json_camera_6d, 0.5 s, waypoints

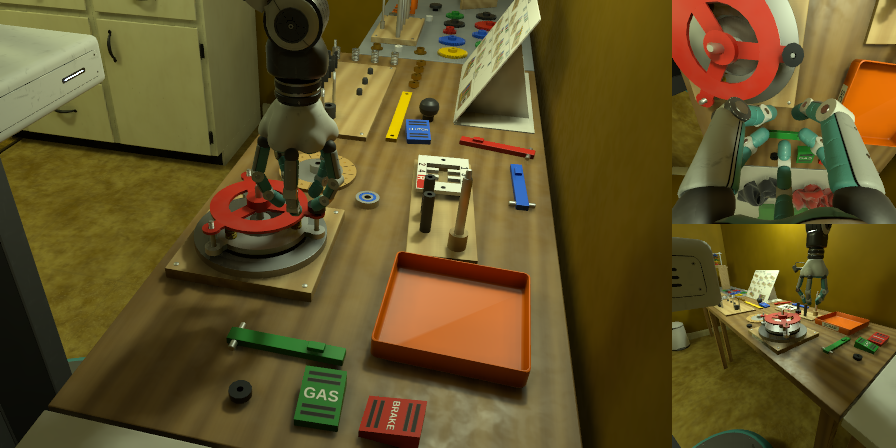R -53 -40 852, -2 83 56, 47 51 -72, 39, tips 0 -27 146, 27 -8 146, 16 23 146, -16 23 146, -26 -9 146. Camera 613, 2 -82 -56
{"arm": {"position": [-0.053, -0.040, 0.852], "rotation": [0.884, -0.245, 0.398, 0.467, 0.507, -0.725], "gripper": 0.039, "thumb": [0.000, -0.027, 0.146], "index": [0.027, -0.008, 0.146], "middle": [0.016, 0.023, 0.146], "ring": [-0.016, 0.023, 0.146], "little": [-0.026, -0.009, 0.146]}}

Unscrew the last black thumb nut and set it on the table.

{"arm": {"position": [-0.034, -0.062, 0.913], "rotation": [0.993, -0.045, 0.105, 0.112, 0.567, -0.816], "gripper": 0.039, "thumb": [0.000, -0.027, 0.146], "index": [0.027, -0.008, 0.146], "middle": [0.016, 0.022, 0.146], "ring": [-0.016, 0.023, 0.146], "little": [-0.026, -0.008, 0.147]}}
